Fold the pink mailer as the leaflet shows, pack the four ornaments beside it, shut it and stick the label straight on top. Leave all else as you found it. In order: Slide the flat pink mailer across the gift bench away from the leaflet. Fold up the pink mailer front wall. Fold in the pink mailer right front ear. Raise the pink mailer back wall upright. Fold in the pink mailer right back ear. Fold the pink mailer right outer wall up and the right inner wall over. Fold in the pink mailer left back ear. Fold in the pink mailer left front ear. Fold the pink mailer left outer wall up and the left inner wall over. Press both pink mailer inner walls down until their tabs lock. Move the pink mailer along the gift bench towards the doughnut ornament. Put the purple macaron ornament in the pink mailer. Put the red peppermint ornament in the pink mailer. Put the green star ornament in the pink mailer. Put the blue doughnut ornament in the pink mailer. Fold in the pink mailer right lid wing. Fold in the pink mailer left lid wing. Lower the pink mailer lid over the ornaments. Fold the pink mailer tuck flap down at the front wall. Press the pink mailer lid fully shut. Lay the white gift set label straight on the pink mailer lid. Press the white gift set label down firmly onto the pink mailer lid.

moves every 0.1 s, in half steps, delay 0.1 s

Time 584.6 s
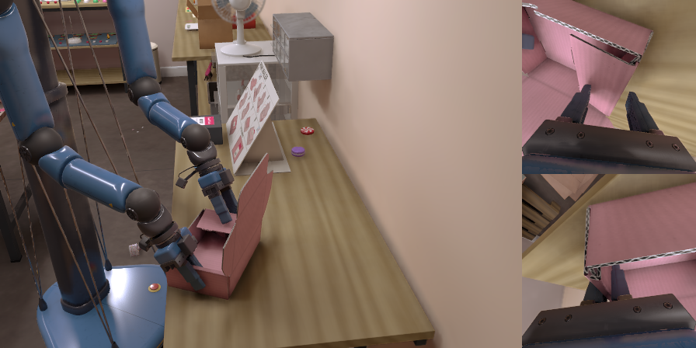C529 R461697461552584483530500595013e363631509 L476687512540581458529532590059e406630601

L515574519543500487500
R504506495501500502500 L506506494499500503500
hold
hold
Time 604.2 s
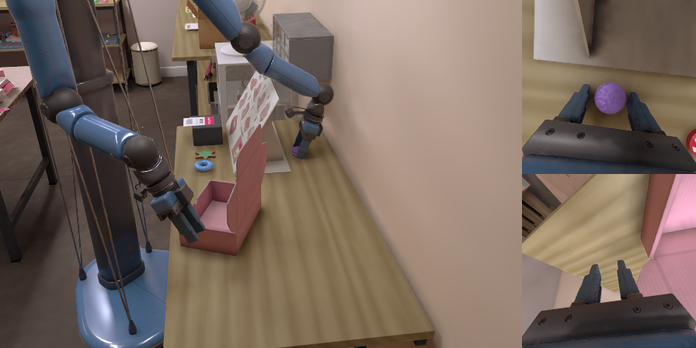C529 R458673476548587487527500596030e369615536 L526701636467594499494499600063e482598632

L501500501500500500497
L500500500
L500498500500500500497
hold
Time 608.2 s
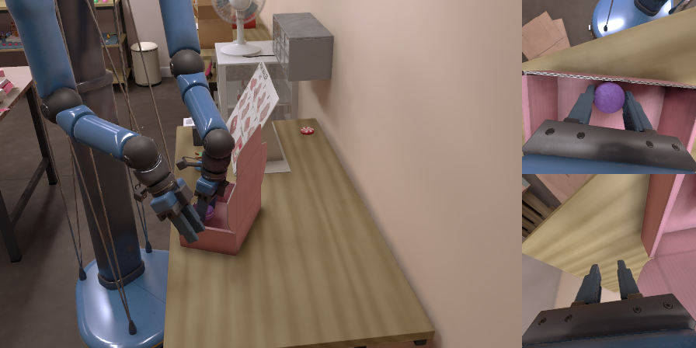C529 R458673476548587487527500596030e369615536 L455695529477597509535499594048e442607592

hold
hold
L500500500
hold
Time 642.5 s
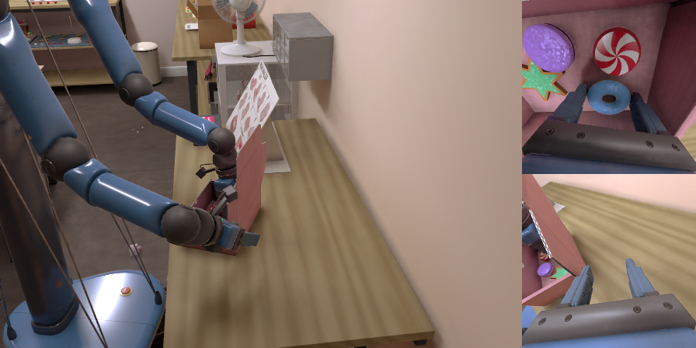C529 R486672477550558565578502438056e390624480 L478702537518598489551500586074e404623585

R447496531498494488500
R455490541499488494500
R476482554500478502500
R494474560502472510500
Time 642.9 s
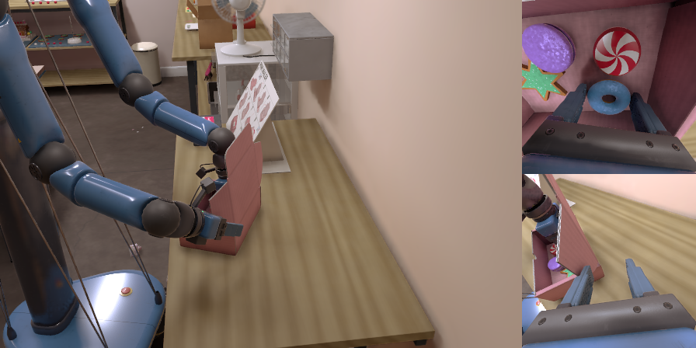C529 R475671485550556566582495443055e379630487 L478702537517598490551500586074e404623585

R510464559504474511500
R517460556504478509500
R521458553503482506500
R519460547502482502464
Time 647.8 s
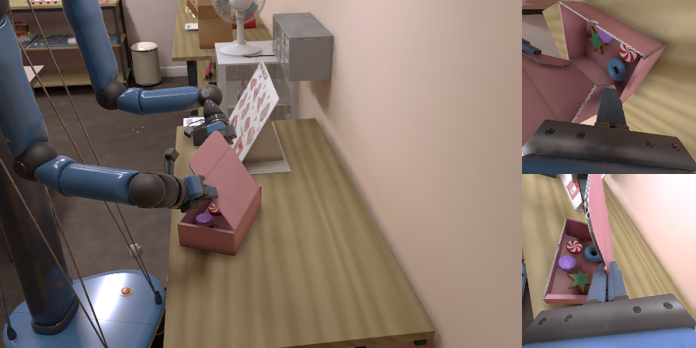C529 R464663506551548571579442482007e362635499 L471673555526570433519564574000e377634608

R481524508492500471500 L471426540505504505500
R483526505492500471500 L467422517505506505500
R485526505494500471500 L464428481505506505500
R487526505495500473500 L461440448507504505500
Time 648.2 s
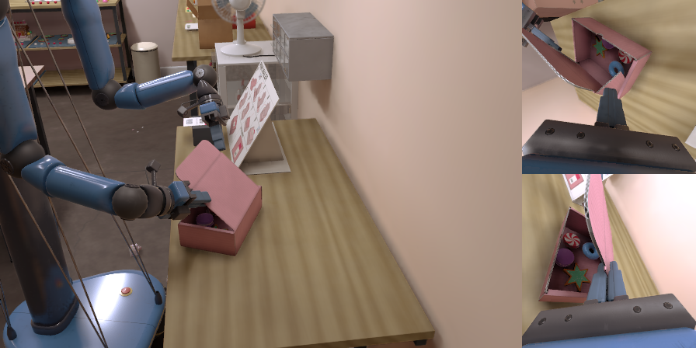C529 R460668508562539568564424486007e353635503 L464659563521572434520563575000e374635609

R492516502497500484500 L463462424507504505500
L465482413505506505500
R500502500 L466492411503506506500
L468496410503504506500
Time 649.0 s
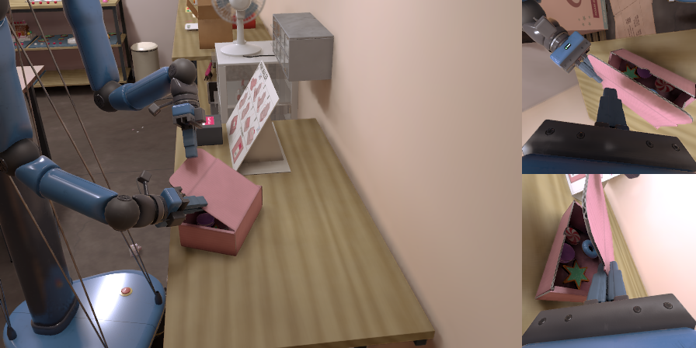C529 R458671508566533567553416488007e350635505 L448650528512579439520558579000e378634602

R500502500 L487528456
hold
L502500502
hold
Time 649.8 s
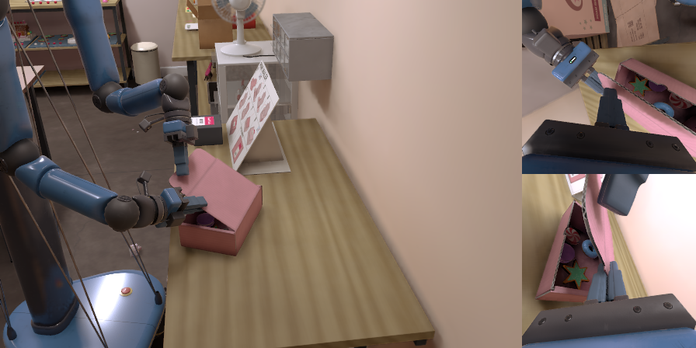C529 R458671508566533567553416488007e349635505 L444657518512579440520558579000e377634601

L487552505498492488500
L498556500498490488500
L510556498497490486500
L523550493497490484500
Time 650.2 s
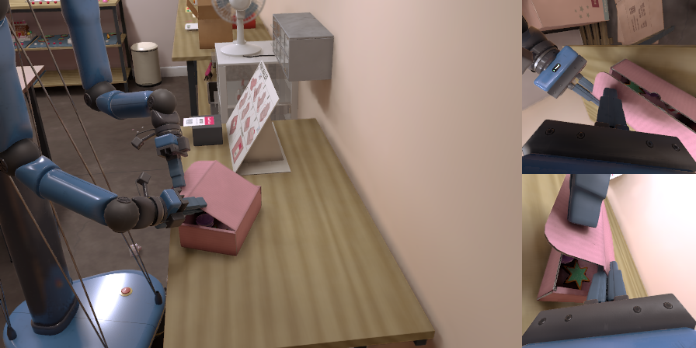C529 R457672508566533567553416489007e350635505 L442665519523576439521558579000e369635607

R500496500502500500500 L531546492497490486500
R494504503498500490500 L516542497499494494500
R489514504496500480500 L500538500
R485524505495498474500 L490530502500498500500
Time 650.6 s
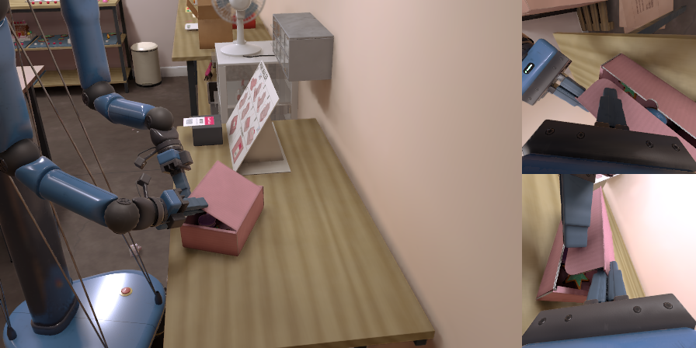C529 R458672508568531566549414489007e349635505 L446676517535571439521558579000e367635608

R485526505495498474500 L487520505
R489518504497498484500 L481480508502500502500
L482442514507502503500
R498504500 L514434518511506506500
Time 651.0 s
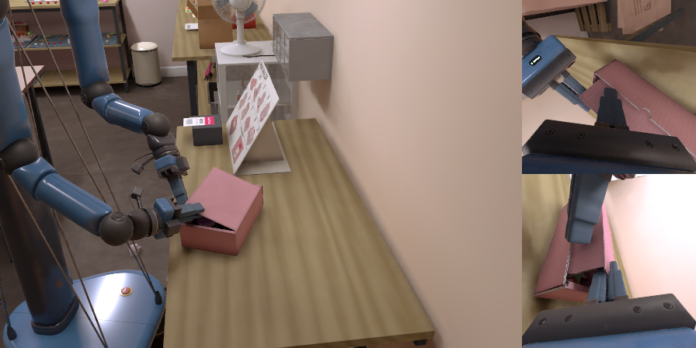C529 R456676508572522566535406493007e348635506 L443680518535571439521557579000e365635610

L548450517516508509500
L571486510511506506500
R500502500500500500515 L575520506
L547520503502500502500
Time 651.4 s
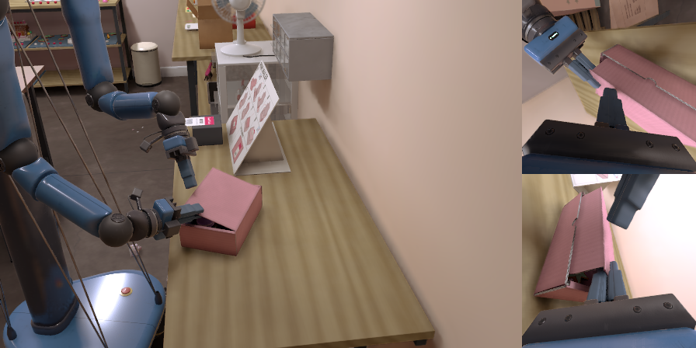C529 R455677509572521566534406493007e348635506 L451668522529578445522551583000e373635604

hold
hold
hold
hold
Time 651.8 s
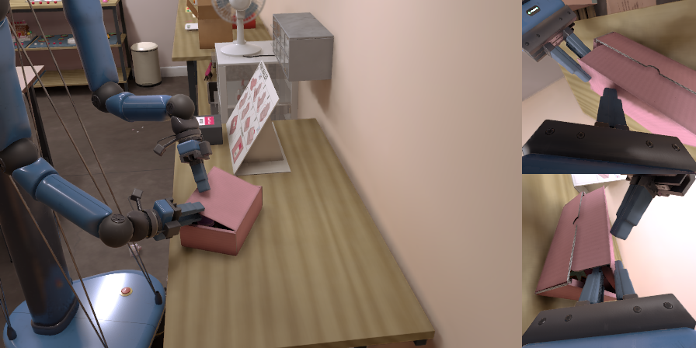C529 R455677509572522566534406494022e348635506 L457671522529579445522550584000e377634602

L500502500
hold
hold
hold
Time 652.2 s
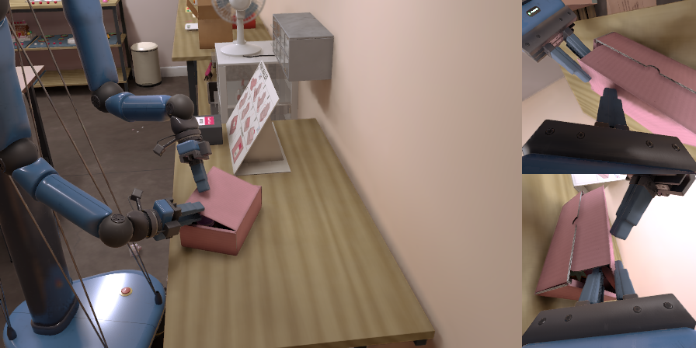C529 R455677509572522566534406494022e348635506 L457671522529579445522550584000e376634602

R480492483
R462486465 L498504500
R453486458 L494518501
R456490464 L488532502
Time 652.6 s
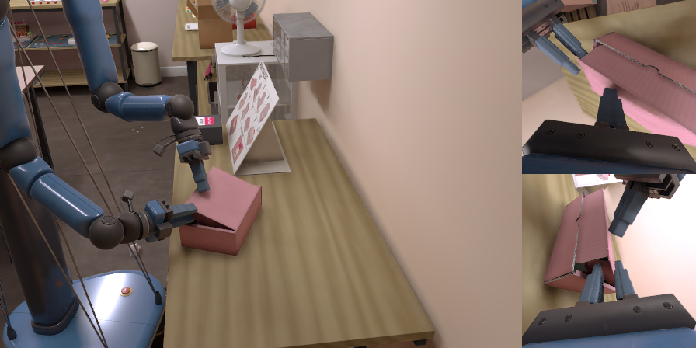C529 R450675504572521566534406494022e346635507 L457671522529578445522550584000e376634602

R475494478 L488538502
R493498493 L490540502
L494540503
L494536503
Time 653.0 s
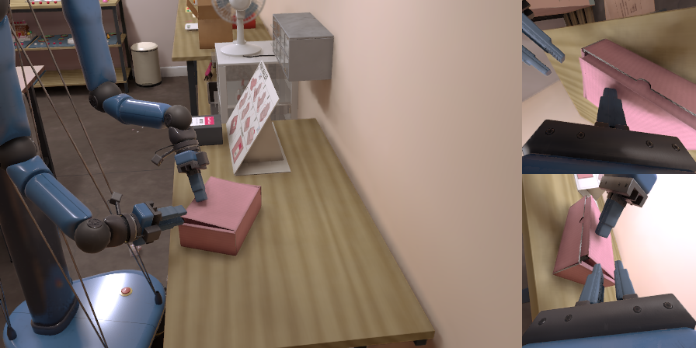C529 R446674500572521566534406493022e345635509 L455680523529578445522550584000e374635603

L496522501
L498508500
hold
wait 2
R512498500488496500478 L498470521498498502500
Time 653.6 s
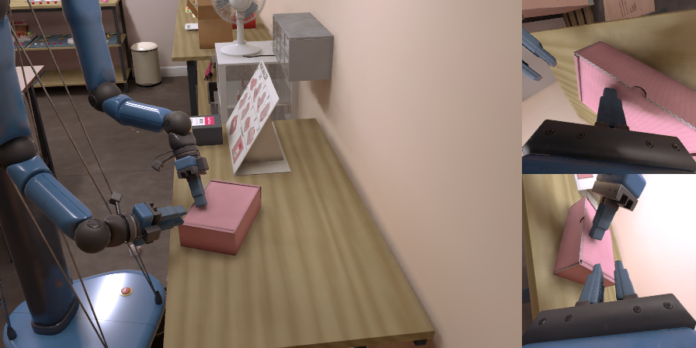C529 R445674500572521566534406493022e345635509 L454683523529578445522551583000e374635604

R525496501474490503500 L499440545494494503500
R527496505468488504500 L502446573489488504500
R525496505466490503500 L502472595487484507540
R525496505466490503500 L502484606485484507540
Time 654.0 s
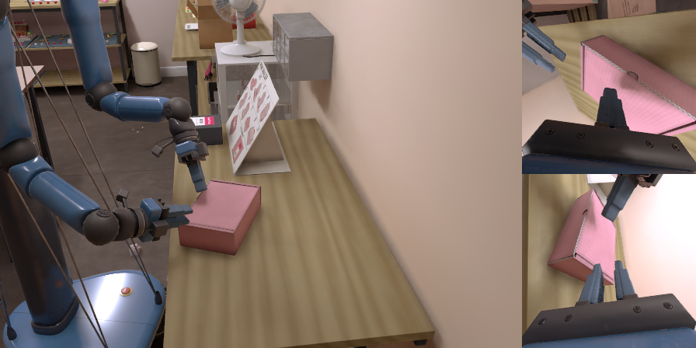C529 R449674500569531566535407507022e347635507 L454675530530577443518554582000e369635608

R525496503468490504500 L503486607485482507540
R525496501468488504500 L503488607485482507540
R525498501468488504500 L503490607485482507538
R525498503468490504500 L503490607485482507500
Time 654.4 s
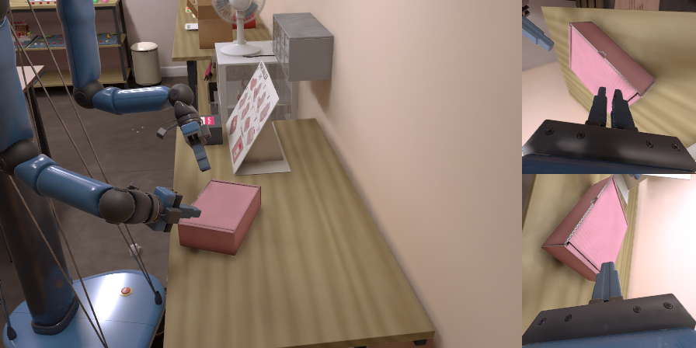C529 R455673501561551560536414536000e350635505 L455671556534571439503565576020e358635612

R525496505468490502500 L503488607485482507500
R525496505468490502500 L503488607485482507500
R525496503468490504500 L503488607485482507500
R525498503468488504500 L503490607485482507500
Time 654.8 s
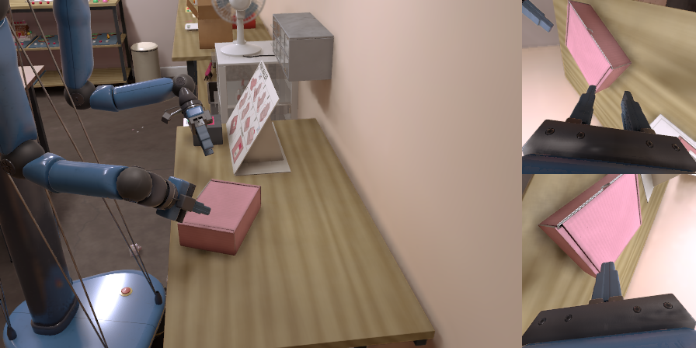C529 R461672502556566550534427559000e354635502 L455669580539566435489573567044e353634608

R527498503468488504500 L503488607485482507500
R525496503468490504500 L497488609483482509500
R525496503468490504500 L489488608483480509500
R525496503468488502500 L478488604482478512500
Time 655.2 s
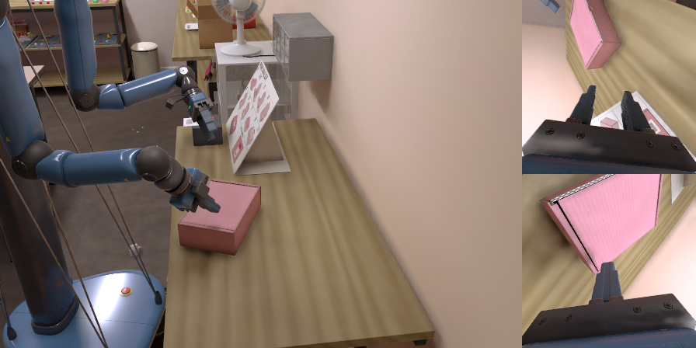C529 R467672502549579537530445578000e361635501 L455666603544560433476580555044e358635606

R525498503470490502500 L464490599480476512500
R515498503482494502500 L452494597480476510500
L442500591482474510500
L440510587483474505500
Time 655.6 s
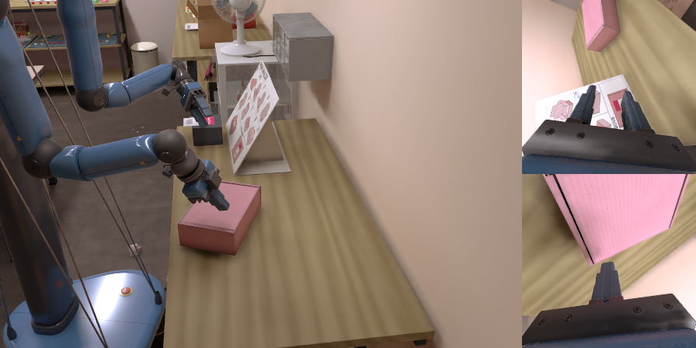C529 R472671503546586523525462589000e367634501 L447664626552553433462585537044e363635606

L440522587484474499500
L442530587487472494500
L444534586489472494500
L443536585489474494500
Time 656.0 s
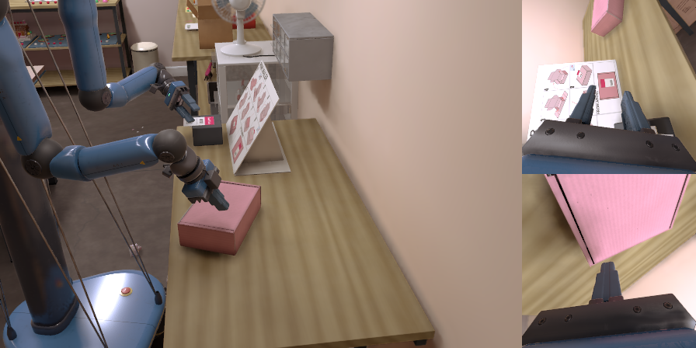C529 R472671503546586524525462589000e367634501 L434668645565544439457588517044e365635608

L444536586488472492500
L444538586488472492500
L446536580488476492500
L467520549493484495500
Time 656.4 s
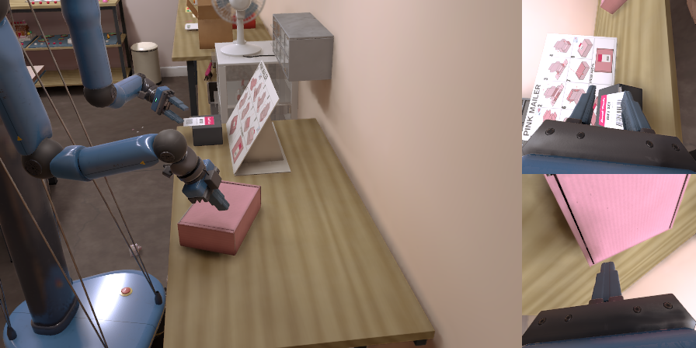C529 R472671503546586524525462589000e367634501 L421676663580534450461592500044e366635616

L489506518
R502500498
hold
hold
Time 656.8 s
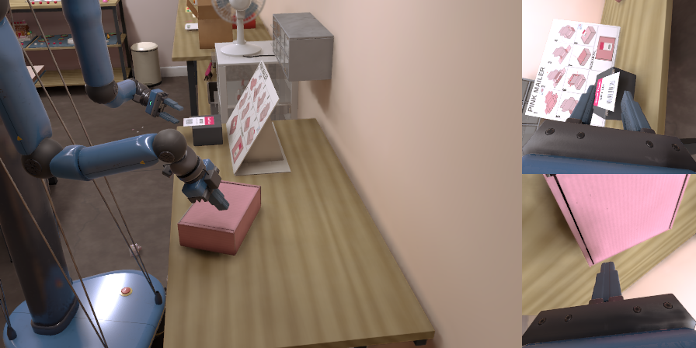C529 R472671503546586524525462589000e367634501 L417679670584531455463593494044e366634621

hold
L513506495
L526512489500502500500
R500500500 L532512486
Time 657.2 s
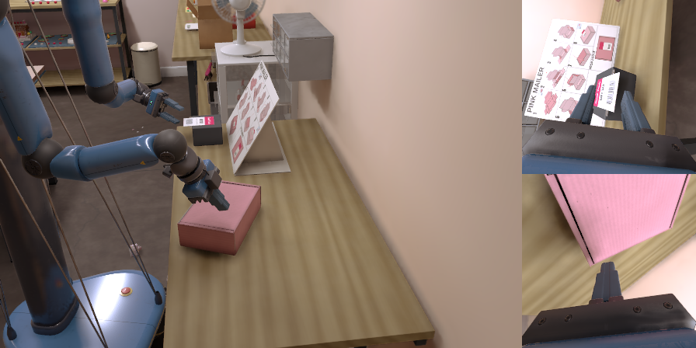C529 R472671503546586524525462589000e367634501 L418680669584531455463593494044e366634621

L530510488500502500500
L519506492
hold
L500500500
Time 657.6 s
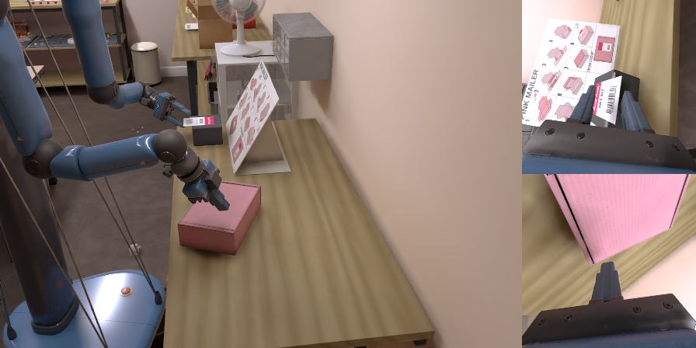C529 R472671503546586524525462589000e367634501 L424682667583531453463593495044e367635620

L498500500500500500460
L500500500500500500460
L500500500500500500460
hold
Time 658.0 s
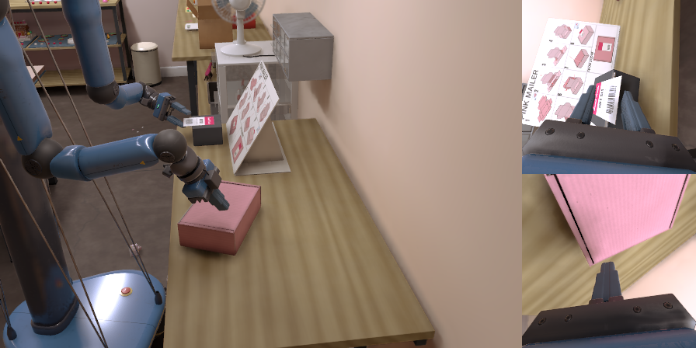C529 R472671503546586524525462589000e367634501 L424682667583531453463593495044e367635620

L500500500500500500469
hold
hold
hold
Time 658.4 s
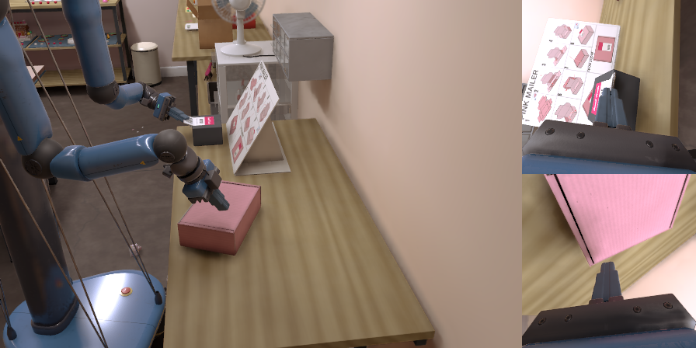C529 R472671503546586524525462589000e367634501 L425682667583531453463593495000e367635620

hold
hold
L502484500
L504470501
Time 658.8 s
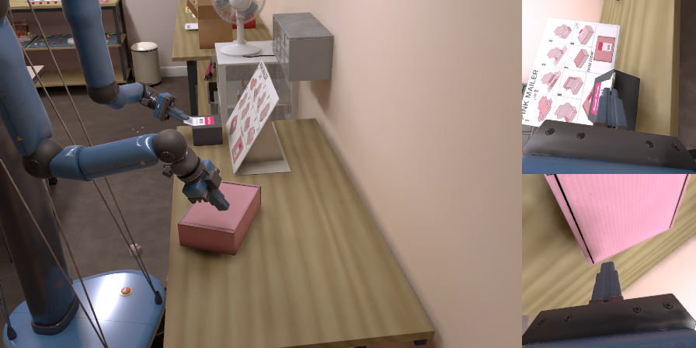C529 R472671503546586524525462589000e367634501 L425682667583531453463593495000e367635620

L506464501
L506458501
L504442499
L502430500
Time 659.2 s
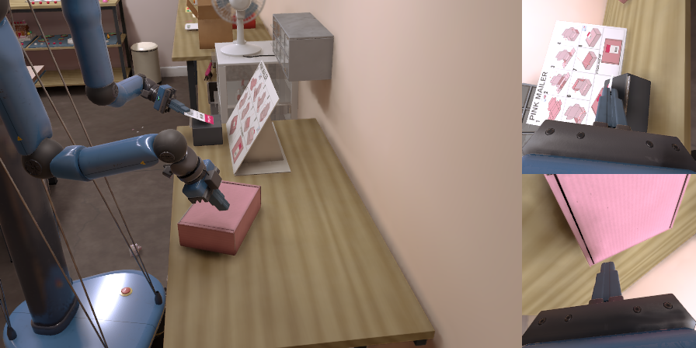C529 R472671503546586524525462589000e367634501 L426673667583531453462593495000e367635618

L500452500
L500484498500500500500
hold
hold
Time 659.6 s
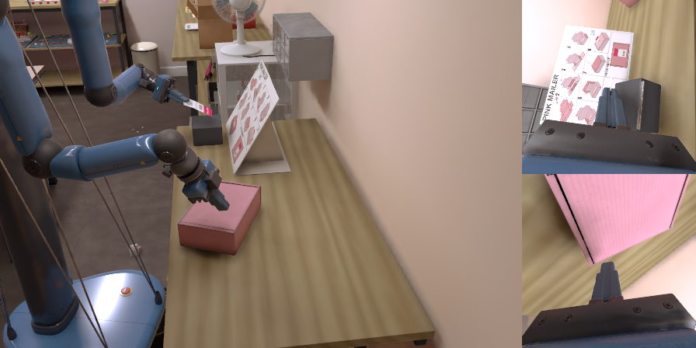C529 R472671503546586524525462589000e367634501 L426665667583531454462592495000e367635616

L517496460495512495500
L531490419492522491500
L536488403492526489500
L536488401490528490500
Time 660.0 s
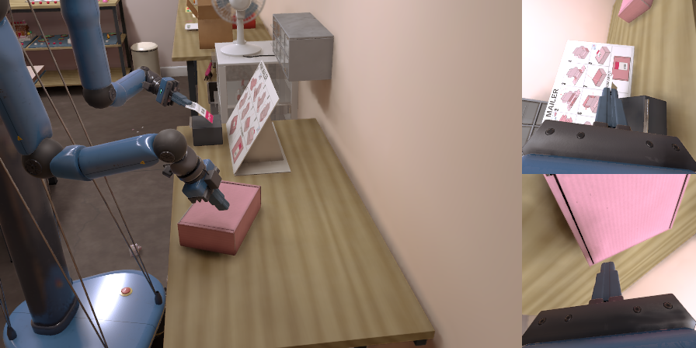C529 R472671503546586523525462589000e367634501 L430663655578526444466594496000e366635613

L536490403488528490500
L538492405488526492500
L541496406487526496500
L541502406485526499500
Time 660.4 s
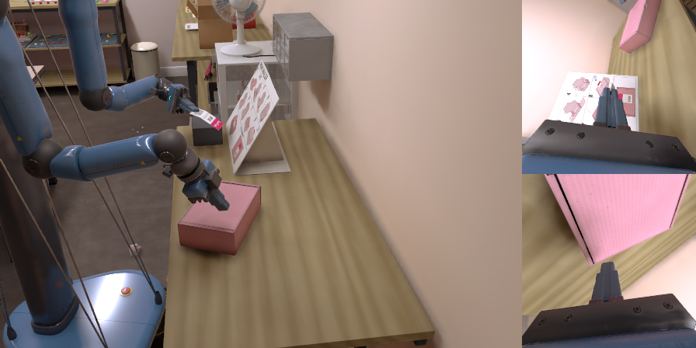C529 R472671503546586524525462589000e367634501 L439661634566516427470595494000e365635608

L543508408484524503500
L547512409483522507500
L545512408486518511500
L539512407490514512500
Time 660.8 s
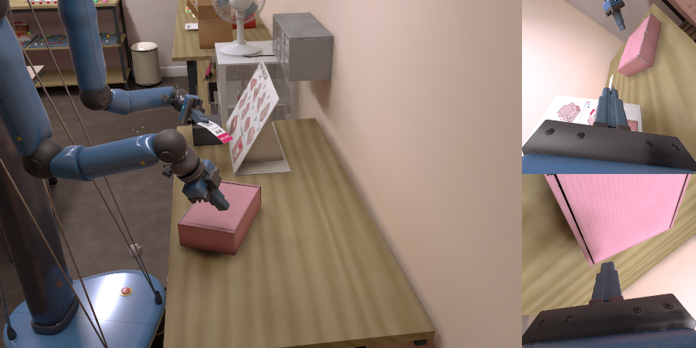C529 R472671503546586524525462589000e367634501 L448663616553509416467594489000e365635609

L530510404496508511500
L523506400504504509500
L517502399509500506500
L513498400511496504500
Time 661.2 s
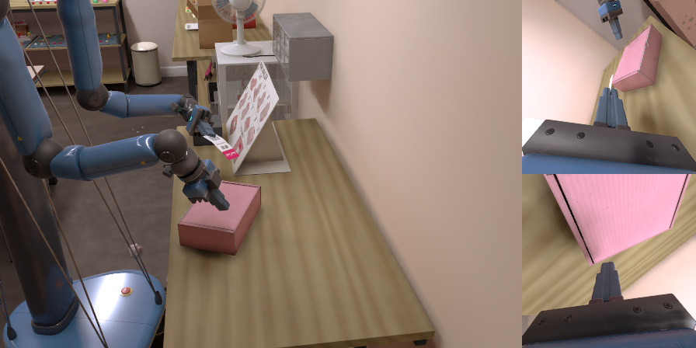C529 R472671503546586523525462589000e367634501 L456665591545512412457590490000e362635608

L511498398513496504500
L509498398515494505500
L509496398515494505500
L509496398515494503500
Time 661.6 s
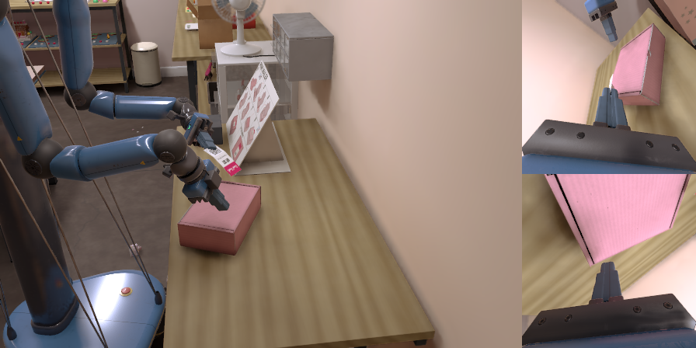C529 R472671503546586524525462589000e367634501 L458665569547523415454589498000e353634607

L509498398515494503500
L509498398515494503500
L511496400517494503500
L511496400517494503500
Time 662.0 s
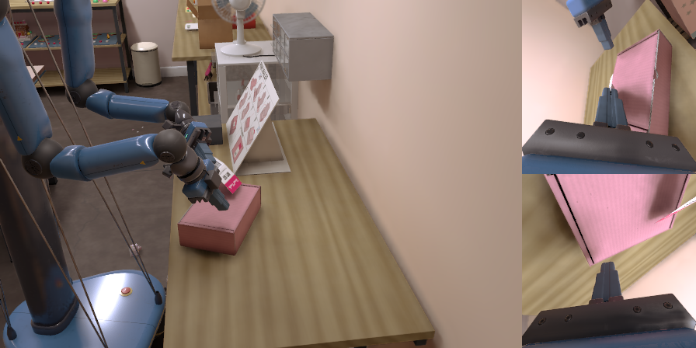C529 R472671503546586524525462589000e367634501 L459665549550533420452587506000e353634613

L511494398515494503500
L510494404513494504500
L506494440
hold
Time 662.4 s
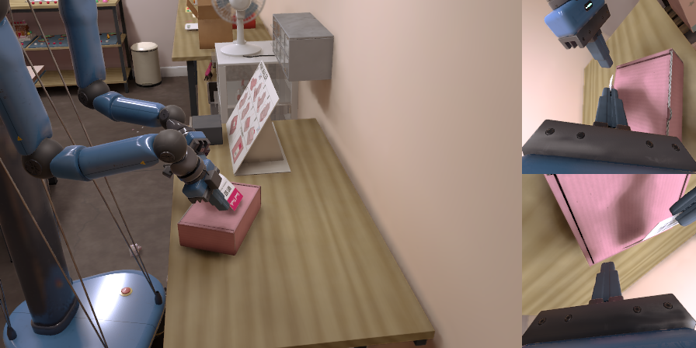C529 R472671503546586524525462589000e367634501 L462664525552543427449585514000e363635612

hold
L498498502
L498502500
L500516500
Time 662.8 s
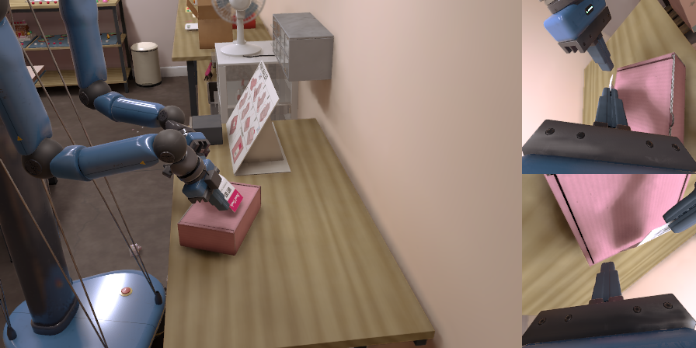C529 R472671503546586524525462589000e367634501 L462664524552543427449585514000e364635611

L500528502
L494534503
R501500506 L487538505
R513506536 L483538505
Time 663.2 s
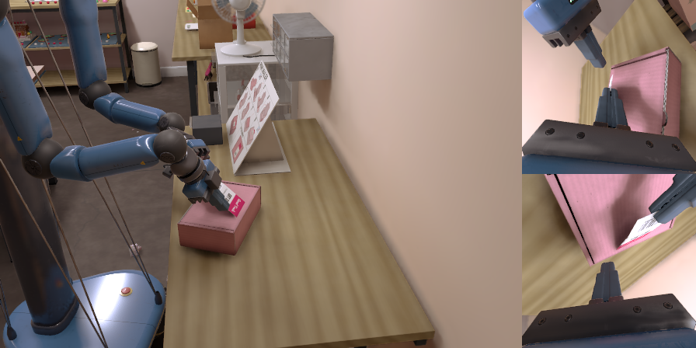C529 R472671503546586524525462589000e367634501 L461669525552543427449585514000e364635611

R525514566 L483536505
R530516582 L483538505
R529518576 L485536505
R517526548 L491522504
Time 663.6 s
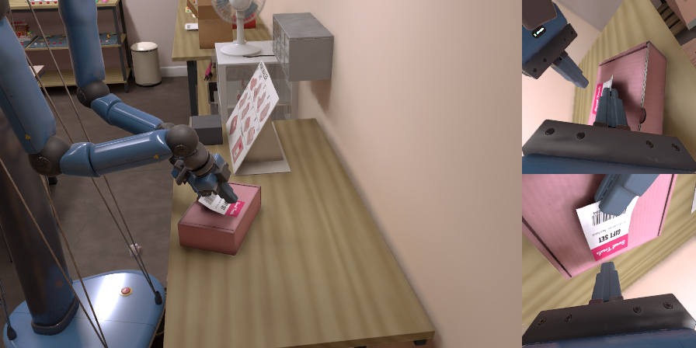C529 R477674518546586523525462589000e370634502 L457679526552543427449585514000e362635612

R505534515
R500538500500500500500
R497536496 L498498500502500500516
R498522498 L500494500
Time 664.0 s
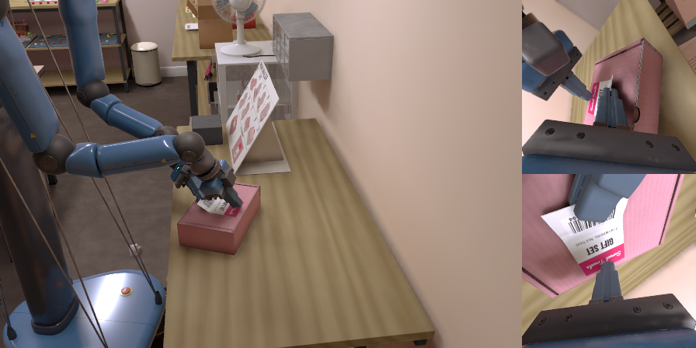C529 R479682521545586523525463589000e372633504 L456680526552543427449585514000e361635613

L500490500
hold
hold
hold
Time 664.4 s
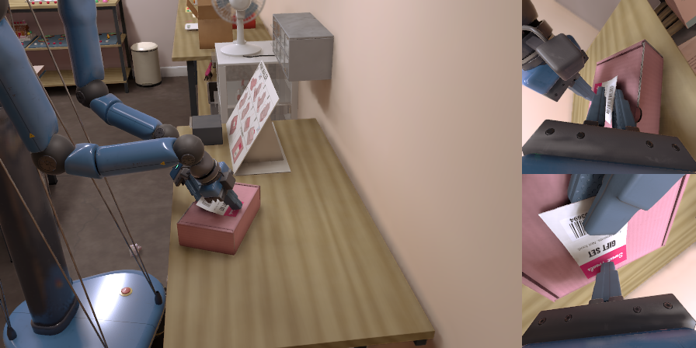C529 R479683521546586523525462589000e372633504 L456679526552544427449585514016e361635613

hold
hold
L492492512
R498506500 L483482526
R494492501 L471468540
